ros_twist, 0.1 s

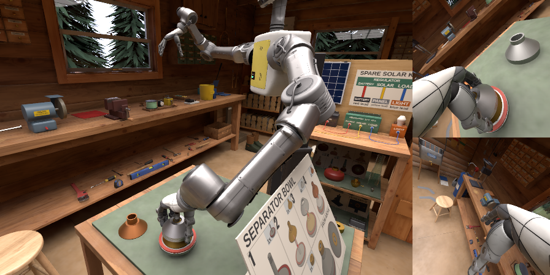R 565 -299 569, 1 0 -100, 100 0 1, 104, tips 9 -10 133, 25 112 135, 7 113 135, -11 113 131. L 531 575 66, 2 0 -100, -59 81 -1, 81, tips 11 -3 134, 25 -98 135, 7 -101 136, -11 -96 131. Base. Camera 521 1078 525, -12 -94 -33, -99 12 2

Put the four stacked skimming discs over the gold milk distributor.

right_twist: {linear: {x: 0.000, y: 0.000, z: 0.000}, angular: {x: 0.00, y: 0.00, z: 0.00}}
right_gripper: {position: 0.104}
right_thumb: {thumb_x: 0.000, thumb_y: 0.000, thumb_z: 0.000}
right_index: {index_x: 0.000, index_y: 0.000, index_z: 0.000}
right_middle: {middle_x: 0.000, middle_y: 0.000, middle_z: 0.000}
right_ring: {ring_x: 0.000, ring_y: 0.000, ring_z: 0.000}
left_twist: {linear: {x: -0.002, y: -0.004, z: -0.027}, angular: {x: 0.00, y: 0.00, z: 0.00}}
left_gripper: {position: 0.066}
left_thumb: {thumb_x: 0.000, thumb_y: 0.000, thumb_z: 0.000}
left_index: {index_x: 0.000, index_y: 0.000, index_z: 0.000}
left_middle: {middle_x: 0.000, middle_y: 0.000, middle_z: 0.000}
left_ring: {ring_x: 0.000, ring_y: 0.000, ring_z: 0.000}
cmd_vel: {linear: {x: 0.000, y: 0.000}, angular: {z: 0.00}}
